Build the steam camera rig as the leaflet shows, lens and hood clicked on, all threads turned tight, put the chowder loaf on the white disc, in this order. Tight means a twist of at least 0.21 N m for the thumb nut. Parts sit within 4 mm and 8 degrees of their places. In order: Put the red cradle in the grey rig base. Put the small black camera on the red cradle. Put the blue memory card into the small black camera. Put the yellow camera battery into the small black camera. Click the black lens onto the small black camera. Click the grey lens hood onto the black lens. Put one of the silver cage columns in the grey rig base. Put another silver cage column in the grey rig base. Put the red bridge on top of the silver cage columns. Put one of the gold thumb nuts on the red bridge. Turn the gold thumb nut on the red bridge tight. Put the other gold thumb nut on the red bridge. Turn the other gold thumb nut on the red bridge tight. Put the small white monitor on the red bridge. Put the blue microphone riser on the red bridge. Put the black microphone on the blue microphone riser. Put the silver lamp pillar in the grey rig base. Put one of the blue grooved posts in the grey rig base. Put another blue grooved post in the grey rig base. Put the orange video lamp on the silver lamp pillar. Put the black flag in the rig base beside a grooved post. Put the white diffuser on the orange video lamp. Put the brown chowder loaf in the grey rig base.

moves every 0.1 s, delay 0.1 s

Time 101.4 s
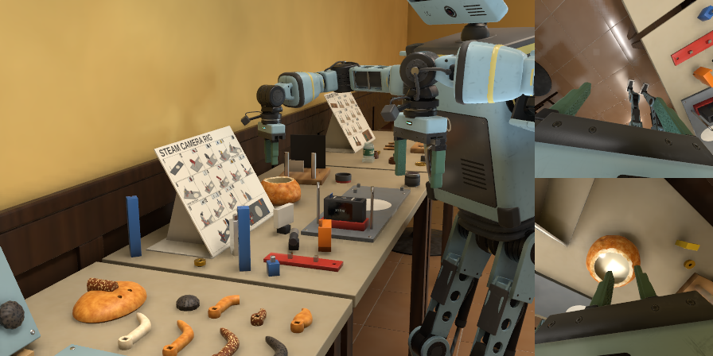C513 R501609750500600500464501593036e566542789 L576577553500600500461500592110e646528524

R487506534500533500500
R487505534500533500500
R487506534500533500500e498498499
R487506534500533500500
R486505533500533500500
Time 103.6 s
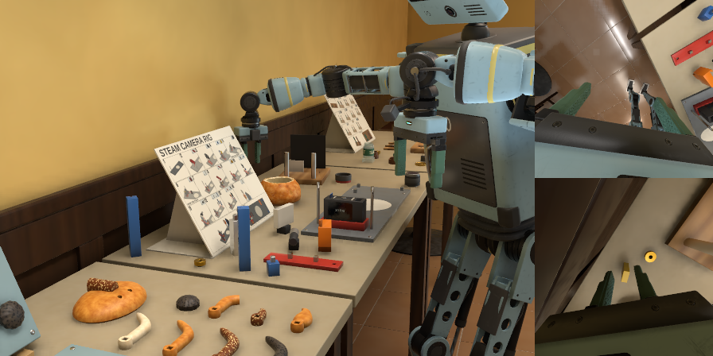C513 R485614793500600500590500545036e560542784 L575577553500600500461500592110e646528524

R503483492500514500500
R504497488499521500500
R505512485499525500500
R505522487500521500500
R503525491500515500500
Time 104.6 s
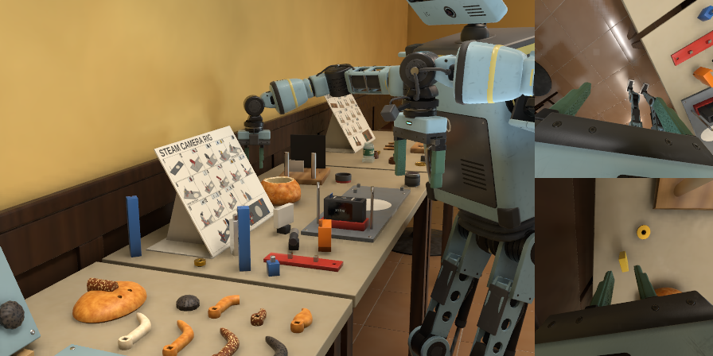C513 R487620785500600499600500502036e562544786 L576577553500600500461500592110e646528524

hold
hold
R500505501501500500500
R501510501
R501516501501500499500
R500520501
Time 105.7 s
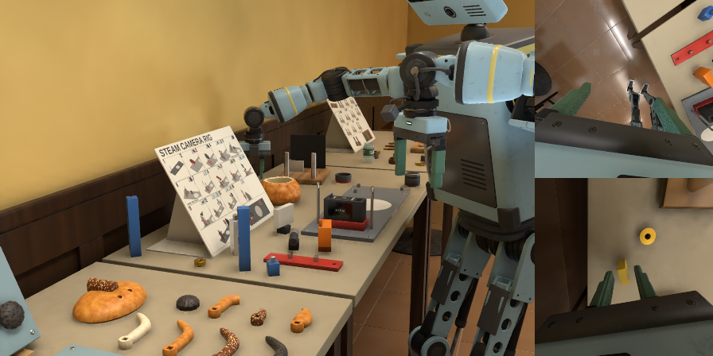C513 R487629786500600501600500502036e559547784 L576577553500600500461500592110e646528524

R500500499500499500464
hold
hold
hold
hold
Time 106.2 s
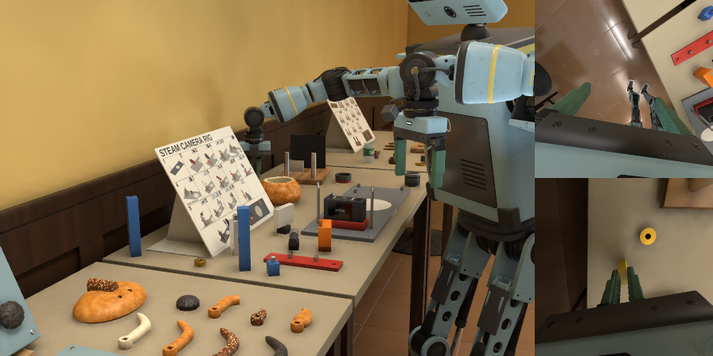C513 R487629786500600501600500503013e559547784 L576577553500600500461500592110e646528524

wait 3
R500495500
R500488500
R500477501
R501468501
R501457499
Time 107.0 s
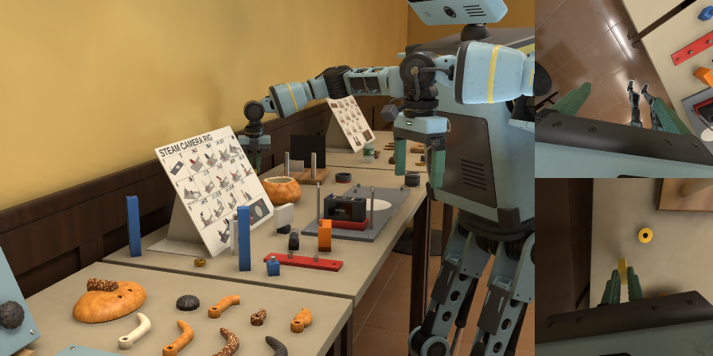C513 R487620786500600501600500503013e561544786 L575577553500600500461500592110e646528524

R502451496501498500500e509486507
R508455486501491500500
R516464474500483500500
R523479462500476499500
R527490453500471499500
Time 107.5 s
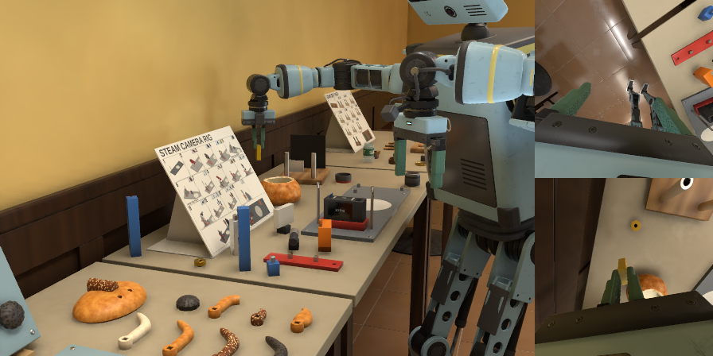C513 R494600775500600501597500526013e569540791 L576577553500600500461500592110e646528524

R530497449500468499500
R531500448500468499500
R530501447500468499500
R531501447499467499500
R531501448499467499500
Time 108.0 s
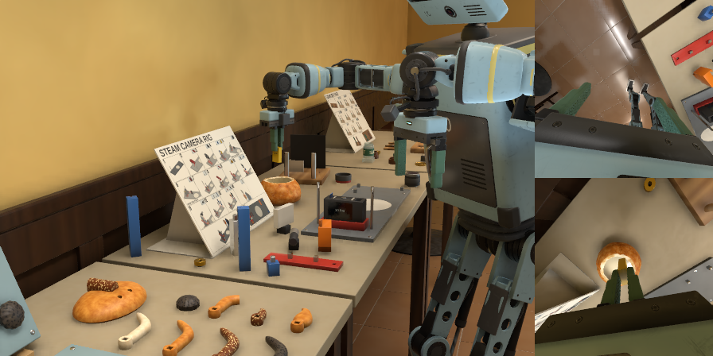C513 R510599747500600502565499576013e571540793 L576577553500600500461500592110e646528524

R530501448499468499500
R530502447500468499500e483494490
R530501447500468499500e479494486
R530500448500468499500e475495481
R531501448499468499500e473495478
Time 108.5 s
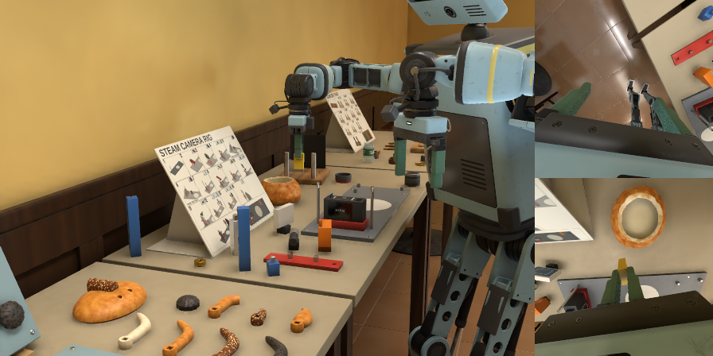C513 R526599719500600502509498600013e562538786 L576577553500600500461500592110e646528524

R530500449499468500500
R530501449500468499500
R530500448500468499500
R530501448499468499500
R530501449499468500500e469493451
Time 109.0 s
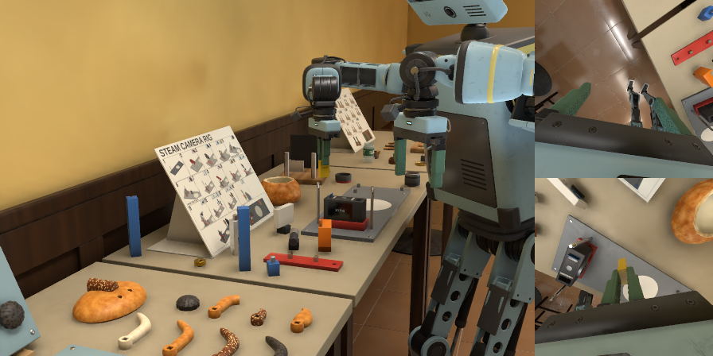C513 R541599693500600501456499590013e548536771 L575577553500600500461500592110e646528524

R530500450499468500500e472492445
R529499451500469500500
R527500453500472499500
R522503461499477499500
R516505472499482500500
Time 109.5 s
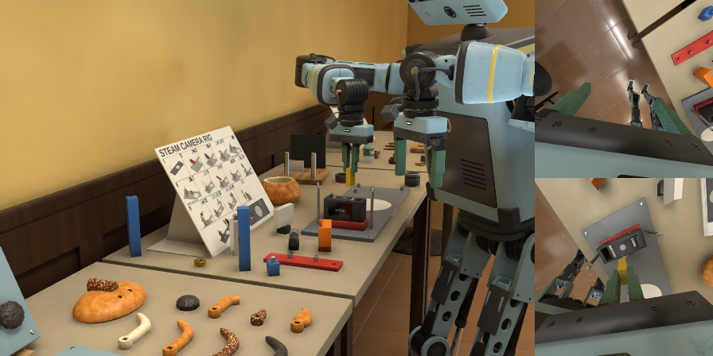C513 R557599666500600501414500551013e533533741 L576577553500600500461500592110e646528524

R509508485499489500500
R504509494
R501506499
R500502500500500500500
hold
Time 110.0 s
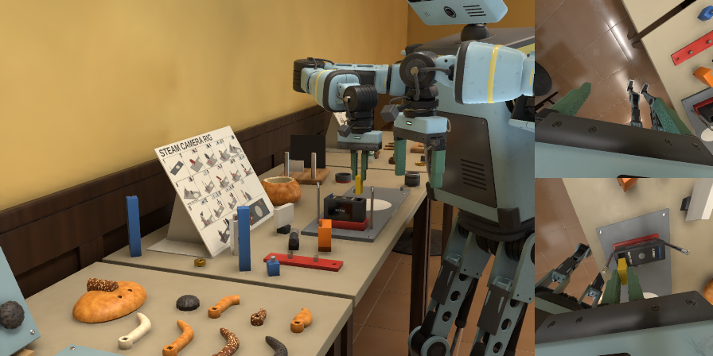C513 R560603660500600500408500539013e531536731 L576577553500600500461500592110e646528524

hold
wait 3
R499503498501500500500
R499506496
R500507497501500500500
R500507498
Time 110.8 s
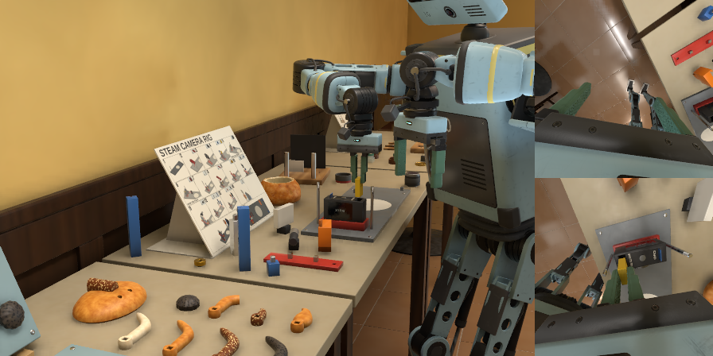C513 R560605659500600502408500539013e531537729 L576577553500600500461500592110e646528524

R500507499
R500507500
R500505500e500499499
R500504500
hold
